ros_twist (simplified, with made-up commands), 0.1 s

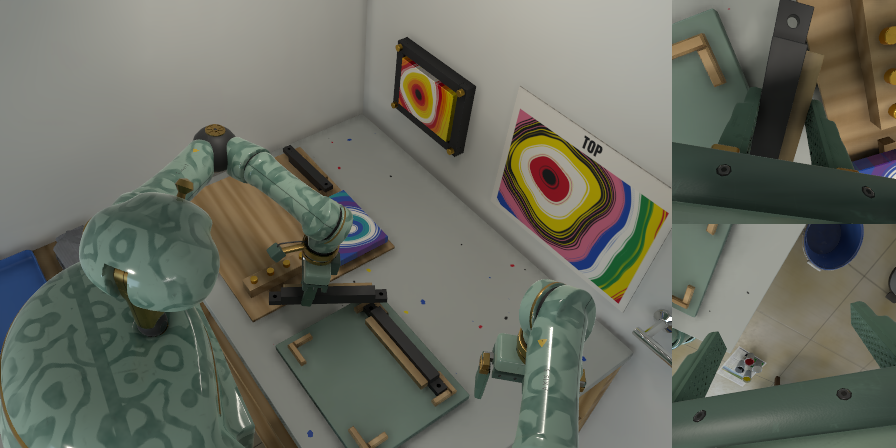R 524 -236 252, -1 -1 -100, 78 -62 -1, 110. L 377 201 82, -19 9 -98, 42 91 0, 39. Base. Camera 75 -510 1118, 31 60 -74, 89 -46 0

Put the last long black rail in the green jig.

right_twist: {linear: {x: 0.000, y: 0.000, z: 0.000}, angular: {x: 0.00, y: 0.00, z: 0.00}}
right_gripper: {position: 0.110}
left_twist: {linear: {x: 0.008, y: -0.199, z: -0.003}, angular: {x: 0.00, y: -0.02, z: -1.39}}
left_gripper: {position: 0.000}
cmd_vel: {linear: {x: 0.000, y: 0.000}, angular: {z: 0.00}}
